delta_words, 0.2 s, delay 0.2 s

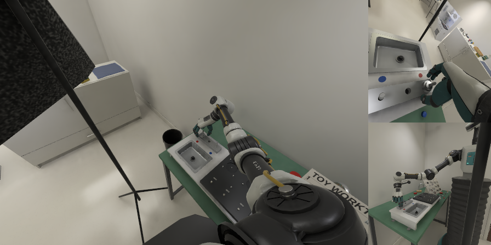R 113 660 577, 0 100 0, -100 0 -3, 50, tips 15 14 124, 24 79 125, 7 79 125, -10 40 66, -21 39 59. Base. Head -30 44. Camera 1568, 0 70 72, 100 0 0

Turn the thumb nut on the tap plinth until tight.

R right 0 close 10t500505500i500495500m500496500r500499499l501500499 B500500500 E501500
